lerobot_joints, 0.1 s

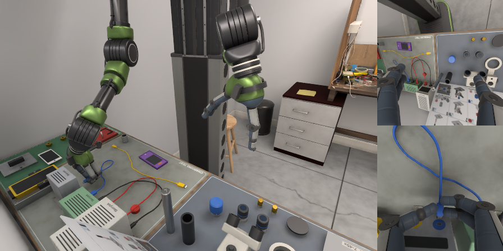R joints -13 7 58 -39 -80 -63, 445 -206 35, -1 0 -100, 4 100 0, 5, tips 0 -12 128, 12 9 130, -12 11 130. L joints 15 -19 131 -18 -97 -127, 330 281 299, -5 -30 -95, 31 90 -30, 126, tips 0 75 145, 12 -74 147, -12 -74 147. Torso joints 824. Base. Camera 797 415 569, -77 -42 -48, -45 89 -5
{"right_j1.pos": -13.0, "right_j2.pos": 7.2, "right_j3.pos": 57.6, "right_j4.pos": -38.9, "right_j5.pos": -80.3, "right_j6.pos": -63.0, "right_grip.pos": 4, "right_thumb_x.pos": 0.0, "right_thumb_y.pos": -12.4, "right_thumb_z.pos": 127.7, "right_index_x.pos": 11.5, "right_index_y.pos": 9.0, "right_index_z.pos": 129.7, "right_middle_x.pos": -11.5, "right_middle_y.pos": 11.2, "right_middle_z.pos": 130.5, "left_j1.pos": 14.7, "left_j2.pos": -19.0, "left_j3.pos": 131.3, "left_j4.pos": -17.6, "left_j5.pos": -96.9, "left_j6.pos": -126.6, "left_grip.pos": 100, "left_thumb_x.pos": 0.0, "left_thumb_y.pos": 75.2, "left_thumb_z.pos": 145.4, "left_index_x.pos": 11.5, "left_index_y.pos": -74.1, "left_index_z.pos": 146.5, "left_middle_x.pos": -11.5, "left_middle_y.pos": -74.1, "left_middle_z.pos": 146.5, "t1.pos": 823.7, "forward.pos": 0.0, "left.pos": 0.0, "turn_left.pos": 0.0}

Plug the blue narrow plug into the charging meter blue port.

{"right_j1.pos": -12.9, "right_j2.pos": 7.8, "right_j3.pos": 56.3, "right_j4.pos": -39.1, "right_j5.pos": -79.6, "right_j6.pos": -62.6, "right_grip.pos": 0, "right_thumb_x.pos": 0.0, "right_thumb_y.pos": -8.5, "right_thumb_z.pos": 125.6, "right_index_x.pos": 11.5, "right_index_y.pos": 6.1, "right_index_z.pos": 127.9, "right_middle_x.pos": -11.5, "right_middle_y.pos": 6.3, "right_middle_z.pos": 128.2, "left_j1.pos": 14.7, "left_j2.pos": -19.0, "left_j3.pos": 131.2, "left_j4.pos": -17.6, "left_j5.pos": -96.9, "left_j6.pos": -126.6, "left_grip.pos": 100, "left_thumb_x.pos": 0.0, "left_thumb_y.pos": 75.2, "left_thumb_z.pos": 145.4, "left_index_x.pos": 11.5, "left_index_y.pos": -74.1, "left_index_z.pos": 146.5, "left_middle_x.pos": -11.5, "left_middle_y.pos": -74.1, "left_middle_z.pos": 146.5, "t1.pos": 823.7, "forward.pos": -0.1, "left.pos": -0.1, "turn_left.pos": 0.0}
